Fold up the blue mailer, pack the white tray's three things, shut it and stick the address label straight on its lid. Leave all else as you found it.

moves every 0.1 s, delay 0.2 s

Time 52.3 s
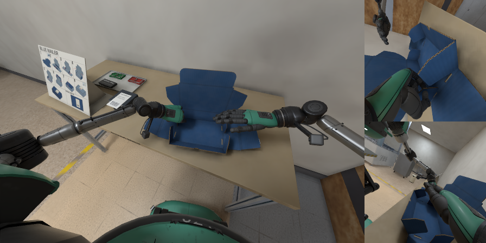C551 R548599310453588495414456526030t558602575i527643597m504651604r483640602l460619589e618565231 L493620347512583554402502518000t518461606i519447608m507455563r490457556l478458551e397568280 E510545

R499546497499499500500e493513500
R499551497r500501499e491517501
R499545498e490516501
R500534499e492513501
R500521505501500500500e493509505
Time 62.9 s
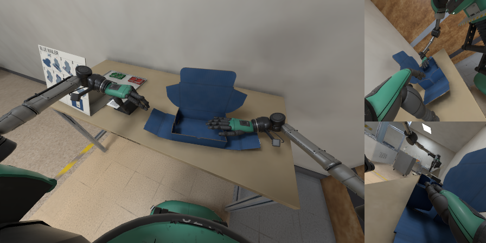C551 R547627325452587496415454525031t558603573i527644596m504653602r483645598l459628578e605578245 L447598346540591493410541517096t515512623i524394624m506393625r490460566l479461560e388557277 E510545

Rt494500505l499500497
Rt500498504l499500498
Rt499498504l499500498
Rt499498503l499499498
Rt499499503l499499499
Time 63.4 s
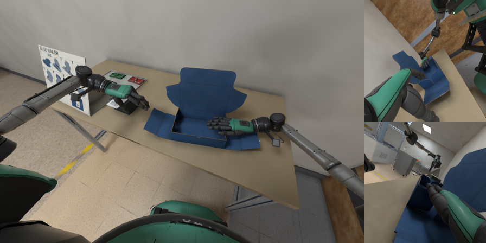C551 R547627325452587496415454525029t551605575i527644596m504653602r483645598l459629577e605579245 L447598346540591493410541517096t515512623i524394624m506393625r490460566l479461560e388557277 E510545

Rt500499503
Rl500497503
Rt501498503l500497504
Rt500498502l500497505
Rt501498502l500498504
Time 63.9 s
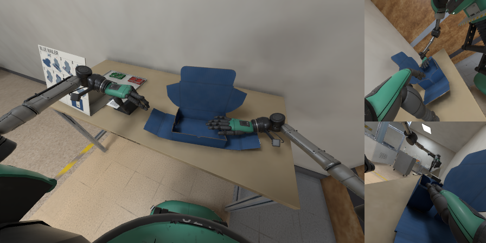C551 R547628325451587495415454525029t551605575i527644596m504653602r483645598l459626577e604579245 L447598346540591493410541517096t515512623i524394624m506393625r490460566l479461560e388557277 E510545

Rl500498504
Rl500498504
Rl500498504
Rl500497504
Rt501498502
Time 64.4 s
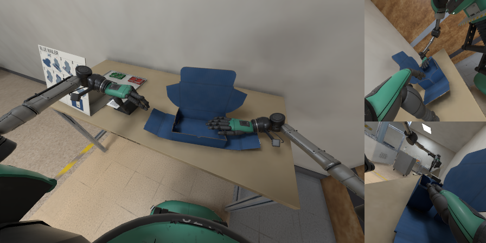C551 R547628325452587496415454525029t551605575i527644596m504653602r483645598l459625581e605579245 L447598346540591493410541517096t515512623i524394624m506393625r490460566l479461560e388557277 E510545

Rl500497504
Rt501498502l500497504
Rt501499502l500496504
Rl500498503
Rl500500501
hold
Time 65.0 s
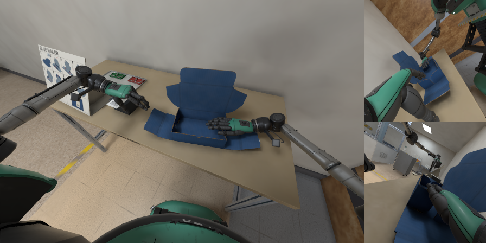C551 R547627325452588496415454525028t550605574i527644596m504653602r483645598l460621586e605579245 L447598346540591493410541517096t515512623i524394624m506393625r490460566l479461560e388557277 E510545

Rt501498502
Rl499498502
hold
Rt501499502l498498502
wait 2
Rt501498502l499499501
hold
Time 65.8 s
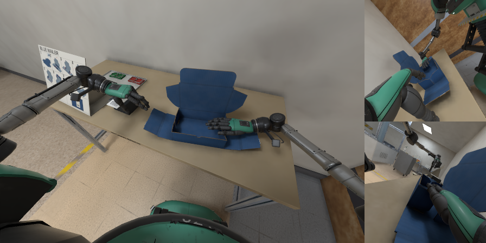C551 R547628325452588496415454525028t550606574i527644596m504653602r483645598l460623585e605579245 L447598346540591493410541517096t515512623i524394624m506393625r490460566l479461560e388557277 E510545

hold
hold
Rt501499502
hold
hold
Rt501498502
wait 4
Rt503498502
Rt502499503
Rt502498502l500498502
hold
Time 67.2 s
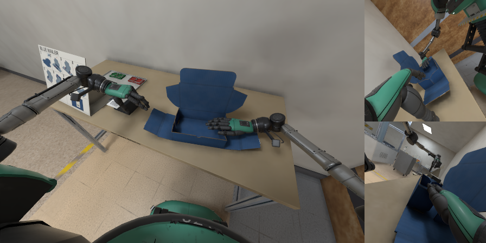C551 R547628325452588496415454525028t549605574i527644596m504653602r483645598l460623585e605579245 L447598346540591493410541517096t515512623i524394624m506393625r490460566l479461560e388557277 E510545

Rt501498502
Rt502498503
Rl499499502
hold
Rl499499502
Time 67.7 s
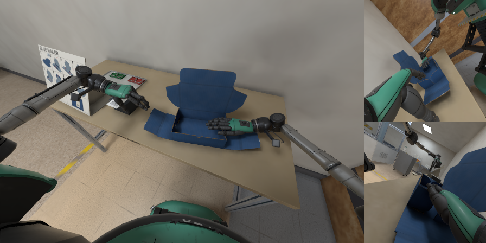C551 R547627325452588496415454525028t550605574i527644596m504653602r483645598l460623585e605579245 L447598346540591493410541517096t515512623i524394624m506393625r490460566l479461560e388557277 E510545

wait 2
Rl499499501
Rt501499501l499498502
Rl499499501
Rl499498501 Lt500491501i500506501m500504500
Rl498499500 Lt500485501i500512501m500510500
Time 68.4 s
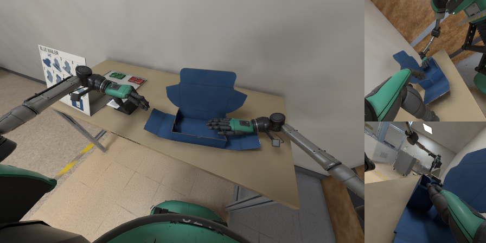C551 R547627325452588497414454524029t551605575i527644596m504653602r483645598l460622586e605578245 L447598346540591493410541517096t515512623i524394624m506393625r490460566l479461560e388557277 E510545

Rl498499500 Lt500484501i500514500m500512500
Rl499500499 Lt500486500i500511500m500512500
Rt500499501l499500498 Lt500486500i500512500m500512500
Rl499500498 Lt500487500i500513500m500512500
Rl499501497 Lt500487500i500512500m500512500
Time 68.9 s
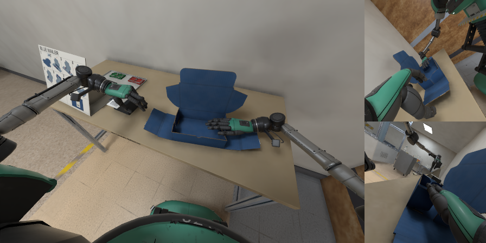C551 R547627325452588497414454524029t551605574i527644596m504653602r483645598l460622587e605578245 L447598346540591493410541517063t515490624i524414625m506410625r490460566l479461560e388557277 E510545

Rl499501496 Lt500490500i500512500m500512500
Rl499502496 Lt500491500i500511500m500512500
Rl499502495 Lt500499500i500505500m500511500
Rl499501498 Lt500498500i500504500m500505500
Lt500501500i500501500m500500499
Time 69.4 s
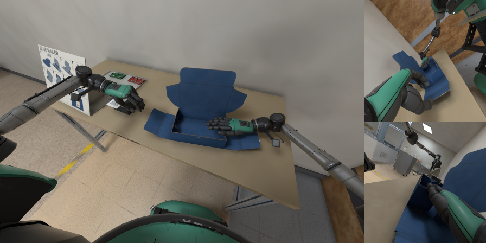C551 R547628325452588496415454525028t550606573i527644596m504653602r483645598l459625581e605579245 L447598346540591493410541517029t515475624i524432625m506430625r490460566l479461560e388557277 E510545

Rt501498503l500498502 Lt500491498i500505499m500503499r500500499l500500499
Rl500498503 Lt500498500i500501500m500503500r500500501l500501500
Lt500494499i500503499m500502500r500499500l500500499
Rt501498503l500498503 Lt500503501i500499500m500499501l500500501
Rt501498503l500498503 L500506501500499499500t500499500i500501500m500501500l500499500
Rl500498503 L498521500499495498500t500502501i500498501m500500501l500500501
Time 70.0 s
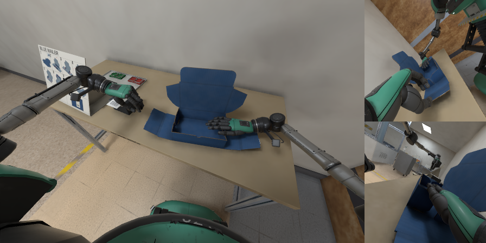C551 R547628325452587496415454525028t550606574i527644596m504653602r483645598l460625582e605579245 L447598346540591493410541517021t515470624i524436625m506434625r490460566l479461559e388557277 E510545

L496537500499492496500
Rl500498503 L495544499499490495500r500501500
L495545499500490495500e499512490
L495544499500490495500e501512492
Rl499499501 L496539499500491496500
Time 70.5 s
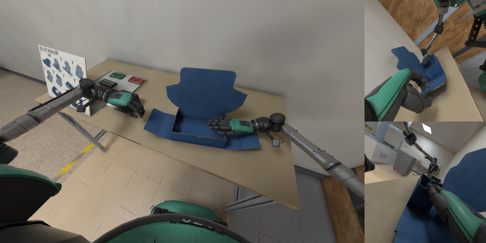C551 R547628325452587496415454525028t549605574i527644596m504653602r483645598l460623584e605579245 L445612345546589497411546506024t515472625i524434626m506433626r490460566l479461560e388562273 E510545

Rl499499502 L498524500
L502508501500498499500
Rl499498503 L509501499
L516500498t499504501
Rt501499503l499497503 L519499497
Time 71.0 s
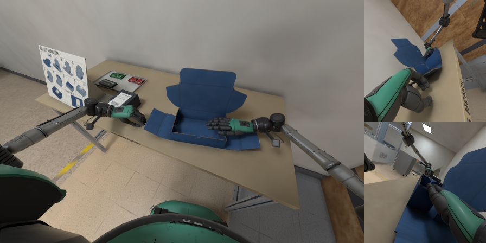C551 R547628325452588496415454525028t549605574i527644596m504653602r483645598l460624584e605579245 L444624345550586502414550498021t516470624i524434626m506433626r490460566l479461560e389566271 E510545

L518496497
L516489497t500503500
Rt498499502l499499501 L514483499t500503500i500498500m500498500
Rt501498502 L515483499500502499500t500501500
Rt499499502 L516486500500503498500t500501500i500497500m500496500
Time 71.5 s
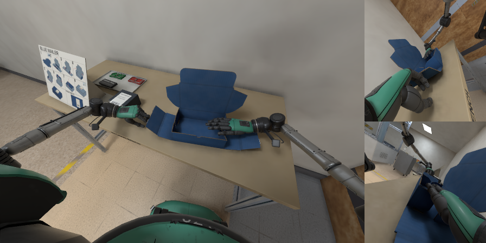C551 R547628325452588496415454525029t552605575i527644596m504653602r483645598l460622586e605579245 L452621343550586501414550498025t515474625i524434626m506434626r490460566l479461560e387564270 E510545

Rt502498502 L518489500500504498500t500502500i500497500m500495499
Rl500499501 L519489501500506498500
Rt502498502 L521486501500508497500t500503500i500497500m500494500
L523482502500509497500m500495500e511502516
Rt501498502 L526481502499510497500t500504500i500496500m500494500e514502518
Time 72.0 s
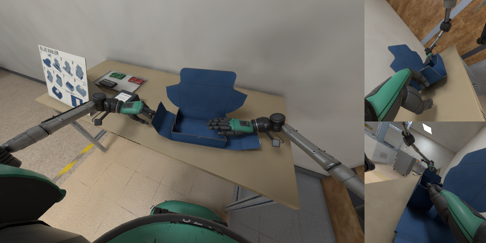C551 R547628325452588496415454525029t552605574i527644596m504653602r483645598l460622585e605579245 L461614342553585498415553504032t515477625i524430626m506429625r490460566l479461560e390566273 E510545

L529484502499510498500e516503518
Rt500499502 L532489499499506498500t501505500i500496500m500493500e513505513
Rt500499502 L533494496t501503500
Rt499499502l499499501 L533498494t500505500i500496500m500493501
L532502494t500503500
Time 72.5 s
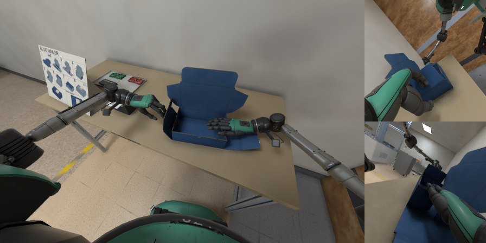C551 R547628325452587496415454525028t551605574i527644596m504653602r483645598l460623585e605579245 L475606341556582489419557515044t515482625i524424626m506422625r490460566l479461560e396567280 E510545

L531508495t500504500i500495500m500495501
L528511496501500502500t500500499i500499500m500499500
Rt500499503 L523511497501500507500t500499500m500501500
L517510498502500512500t500497500i500502500m500503500
L512510499503500515500m500505500e501489510
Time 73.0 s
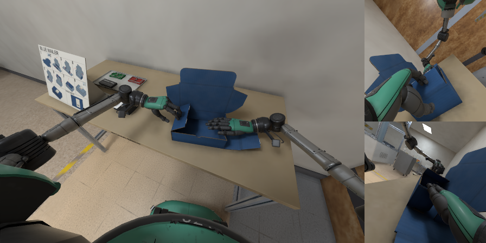C551 R547628325452588496415454525028t549606574i527644596m504653602r483645598l460623585e605579245 L489608338555583490418556515052t515486624i524422625m506416625r490460566l479461560e400570282 E510545

Rt501498502l499499502 L508509500503500517500t500497500i500504500m500505500
L505507500503499518500m500505500
Rt503497502 L504506501504499518500t500496500i500499500m500501500
Rt502498502l500497504 L502506501504500517500t500493499i500503499m500503499l500500499
Rt501499502l500496504 L501505502503500516500r500499499l500500498
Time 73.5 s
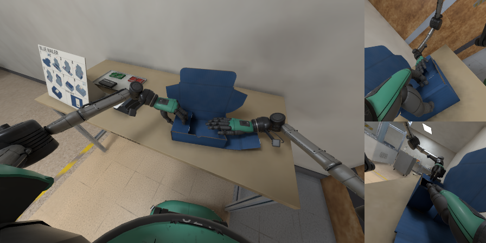C551 R547627325452588497415454524028t550605575i527644596m504653602r483645598l460624584e605578245 L493612337531595494407531517044t515482625i524425625m506422625r490460566l479461560e402565287 E510545

Rl500496504 L501504502502500514500t500495499i500505500m500505499r500499498
L500504502502500512500l501499498
Rt502498501l499500499 L500504501502500510500t500496500i499504500r500500498
Rt503498501l499501498 L499503502502500509500t500495499i499504499m500503500
Rt503498501 L499503502501500507500
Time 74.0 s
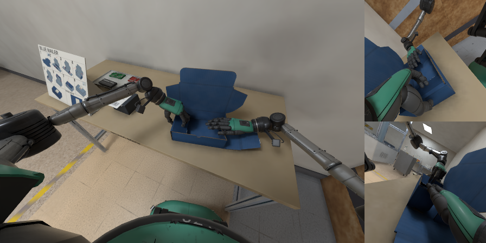C551 R547627325452588497414454524028t551605575i527644596m504653602r483645598l461621587e605578245 L492614338507600499402507518036t515478624i524427625m506426624r490459564l479460557e404561292 E510545

Rt501498502l499501500 L498503502501500506500i500504500m500503500
Rl499501500 L498504502t500497500i500504500
Rt501499503l499499502 L498503502500500502500
Rt501499502l499499501 Li500504499
Rt500499502l499498502 Li500503500
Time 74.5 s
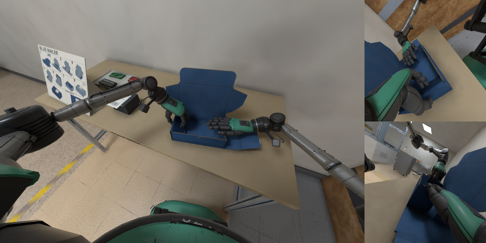C551 R547627325452588496415454524028t550605574i527644596m504653602r483645598l460625582e605578245 L491615338497600501402497519031t515474623i524429625m506427625r490459563l479460557e406560293 E510545

Rt502498502l499498503 Lt500499500
Rt501498502l499498503 Lt500497499i500505499m500503499
Rt503498501l499498502 Lm500504499
Rl499498502 L498501502499500496500t500497500
R501510498t502499501 L497501502498500490500m500503500
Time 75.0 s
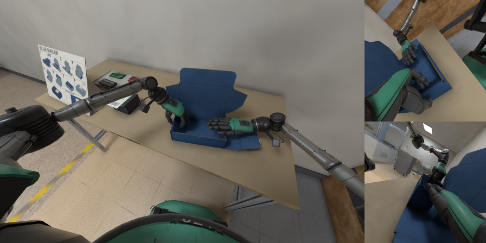C551 R547627325452588497414454524029t550605575i527644596m504653602r483645598l460624584e605578245 L491616338496600501402496519028t516472623i524429625m506428625r490459563l479460557e406560293 E510545

Rl499499500 L497502503498500487500
R501510498t499499502 L497503503497500486500i499505500m500503500
R502509498l500500499 L497503503497500485500t500498499
Rl500500498 L497502503497500485500t500497499i499506499m500503499
R501509498t499500501l500500498 L497503503497500485500t500496499m500504499e495507491
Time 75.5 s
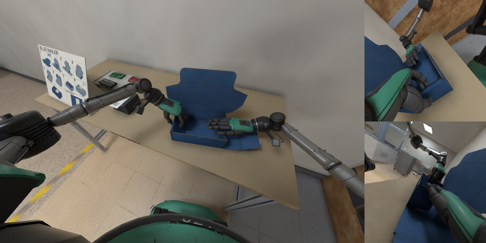C551 R547627325452588497414454524029t551605574i527644596m504653602r483645598l460622587e605578245 L491616338514599497403514518026t516471624i524430626m506430625r490459563l479460557e402564289 E510545

R501508498t500500501l499501497 L497503503497500485500t500495499i499507498
Rl499502496 L497503504497500485500t500494499l500500499
R501507498l498502495 L497503503497500486500t500494499i499507499m499504499r500500499
Rt498500501l498503494 L498503503498499489500t500493499m499505499
R501506499t499500501l499503494 Lt500493498i499508498m500506498r500499499l500500499
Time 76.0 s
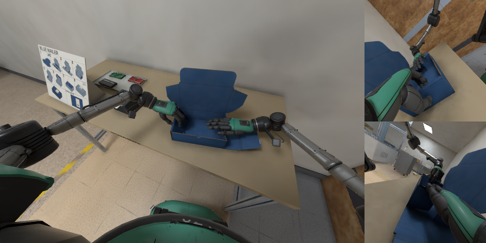C551 R547627325453588496414455524029t552605575i527644596m504653602r483645598l460623586e605578245 L490616339538592493410539517022t516469623i524432625m507431625r490459563l479460556e401568285 E510545

Rl499503494 Lt500492498i499509498m500507498
Rt500499501l499503494 Lt499491498i499509498m500507498r499500499
Rl499502494 Lt499490498i499509498
Rt500499501l499502494 Lt499489497m500506498r500500499l500500499
Rt499500501l500502495 Lt500488497i499508498
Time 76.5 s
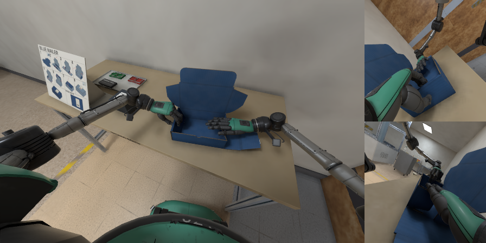C551 R547627325452588496414455525029t552605575i527644596m504653602r483645598l459627580e605578245 L490617339544589492412545516015t516466623i523436625m506435624r490459561l479460555e401569284 E510545

Rt498500501l500500498 Lt500487495i499510497m500508497r500499499
L502500500500500501500t500486495
Rt499499502l500499502 L503500500501500507500t500485495i499511497m499509497r500500499
Rt500499502l500499503 L505501499502500513500t500484494r500500499l500499499
Rl501498504 L505501499503500517500t501483493i498511496r500499498
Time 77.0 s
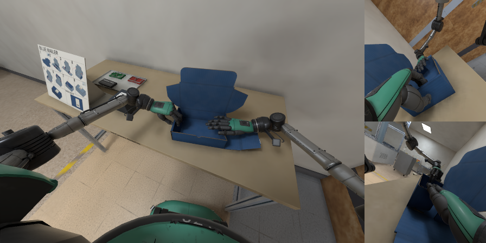C551 R547627324452587494415455526028t551606574i527644596m504653602r483645598l459627576e605578245 L490617339543590492411543516013t516465622i524437625m507436624r490458560l478460555e401569284 E510545

L505502499503500518500t500488496i499507498m500505498r500500499
Rl501498503 L504503500503500518500t500497499i500501500m500501500r500500501l500501501
Rt500499502l500498503 L503504500503500515500t500499500i500498501m500498501
Rl500498503 L502504500502500509500t500500499i500497501m500497501
Rt498499502l500498503 Li500499500
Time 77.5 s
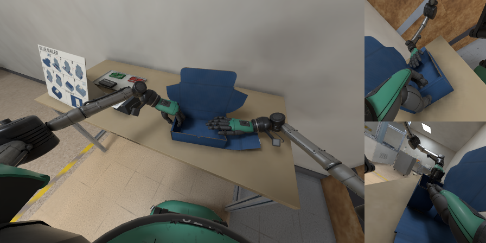C551 R547627325452587495415455526028t552605574i527644596m504653602r483645598l460625580e605578245 L490617339516599497403516518014t516467623i524438625m506437624r490458560l478460554e403563289 E510545

Rt498499502l500498503 Lt500499500
Rt498499502l500498503 Lt500495499i499506498m500503499r500501505l501501504
Rt500499502l500498503 Lt501481494i498513496m500510497r500501503l501500503
Rt500499502l500498503 Lt503469487i497519494m499516494r500500499l501499499
Rl500498503 Lt504468485i498518493m499515493
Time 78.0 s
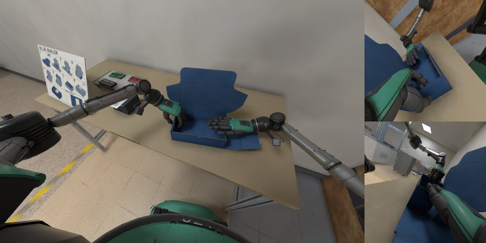C551 R547627325452588495415455525029t550605575i527644596m504653602r483645598l460623584e605578245 L490617339510599498402511518016t516467623i523436625m506436624r490459563l478461557e403563290 E510545

Rl500498503 L500501501499500498500i498518493r500500497
L499501501498500492500r500500497l500499498
Rl500500501 L498500501497501486500i497518493l500499498
Rt500500501 L497500501497501483500r500499497l500499498e495508490
L497499501497500483500
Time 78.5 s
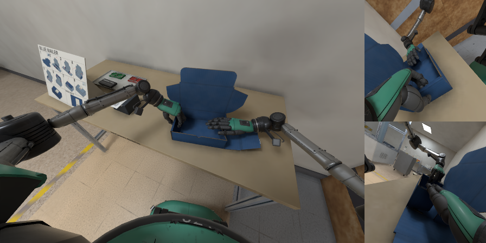C551 R547627325452588495415454525029t551605575i527644596m504653602r483645598l460622587e605578245 L490617339517598497403517518012t515465623i524438625m506437624r490459559l479459554e402565288 E510545

Rt498500500l501500500 L498499501497500482500t504471486i497519493m500515493l500499498
Rt498500500l500500501 L499500501497500484500t504473487r499499499
Rt499500500 L501500501498500490500
Rl499500500 Lt503475488i497518493m499515493
L502498501500500498500
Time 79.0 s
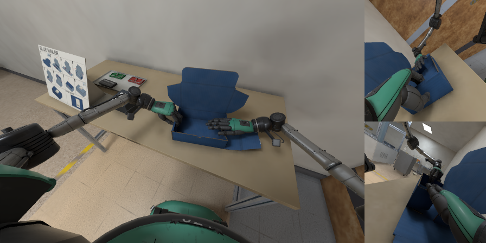C551 R547627325452588496414455525029t551605575i527644596m504653602r483645598l461623586e605578245 L489618339543590492412544517004t516459621i523441625m506440624r490457556l478458551e402569284 E510545

Rl499500499
hold
Rl500499501 L501499500
Rt499500500 L502500500500500504500
L503501499502500512500
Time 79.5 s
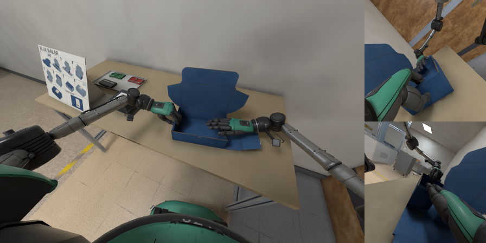C551 R547627325452588496414455525029t552605574i527644596m504653602r483645598l460622586e605578245 L490617339544590492412545517004t515460621i522441625m506440624r490457556l478458551e402569284 E510545

Rl500501498 L504501499503500517500
L505502499503500519500
Rt499500501 L504504500503500517500
Rl499501497 L503507501503500514500t504473486i498515493m499513493
Rl499501497 L502513501502500510500e505495507
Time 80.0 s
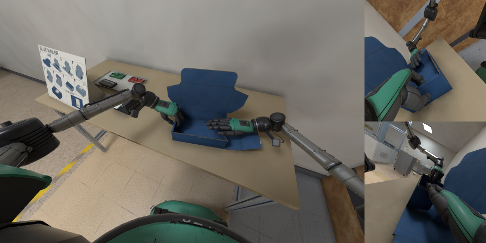C551 R547627325452588496414455525029t552605574i527644596m504653602r483645598l461622587e605578245 L490618339519598497404520518003t515461622i522443625m506442623r490457556l478458551e402564288 E510545

Rl499502496 L501519501
Rl499502495 L500521501t504472486i499515494m500511495
Rl499503494 L500520501499500502500t504475489i499514495m500510496
Rl499503494 Lt501488496i499506498m500505498
R501506500498500500500l500503494 Lt499500500i499500500m499500500
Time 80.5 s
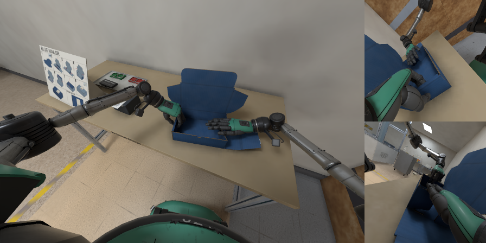C551 R547627325452588496414455525028t551605574i527644596m504653602r483645598l460623585e605579246 L491619340512599500402512519003t516461621i523443624m506442622r489457556l478458551e404563291 E510545

Rt500499501l500503493 Lt500501500i499499500m500499500
Rl500503493 Lt500500499i500498500m500498501
Rl499503494 Lt500500499i500497500m500497500
Rl499503493 Li500498500m500499500
Rl499502494
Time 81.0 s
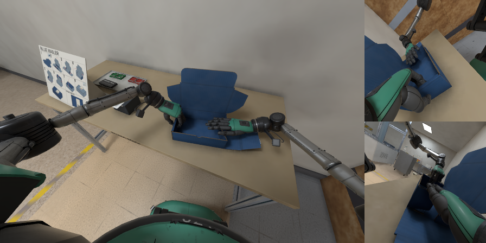C551 R547627325452588495414455525028t550605574i527644596m504653602r483645598l460627579e605578246 L491620340512599501403511519010t515465622i522441624m505440623r489457554l478458551e403563291 E510545

Rl499502495 Lt500498500m500501500r500501503
Rl499501496
Rl499501497
R500505501l499500497 Lt499497499r500501504
R505501500l500500497
R520490498501500498500l500500497
R536479496503500498500l500501496 Lt500497499r500500504
R543470496504500498500t502500501l501495508e523479484 Lr500500505
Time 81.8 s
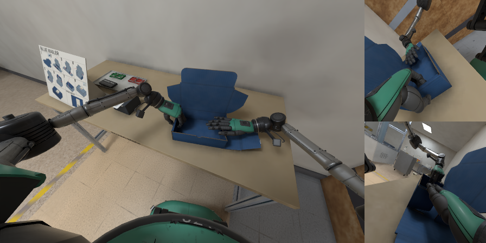C551 R550626324453588495414456525029t551605575i527644596m504653602r483645598l459628576e606577245 L491620340512599502403512519010t515465622i522440624m505441623r490458554l478458551e403563290 E510545

R544469496504500498500t504500500l502492512e522478485 Lt500496499
R543469497504501497500t504500499l501495509e519478485 Lt500496498
R543470496504501498500e516480486 Lt500495498r500500505
R543470496504500498500
R543470496504500498500t502499500 Lt500495498
